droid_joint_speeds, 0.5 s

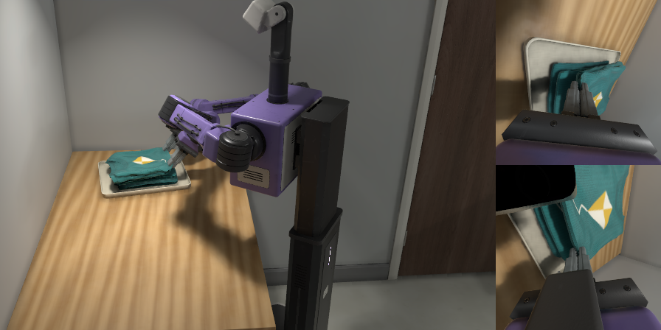R joints 53 55 115 103 -98 -55 -74, 587 -163 83, 48 45 -76, 56 51 65, 5. L joints 99 -18 59 74 -68 -108 80, 497 -66 83, 48 45 -75, 55 51 66, 6. Torso joints 731. Base. Camera -604 1535 1069, 39 -80 -46, -89 -45 3

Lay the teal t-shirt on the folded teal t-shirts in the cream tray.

[-0.01, 0.02, 0.00, 0.01, 0.00, 0.02, -0.01, 0.95, -0.02, -0.01, 0.01, -0.01, 0.00, -0.01, 0.01, 0.94, 0.000, 0.000, 0.000, 0.000]
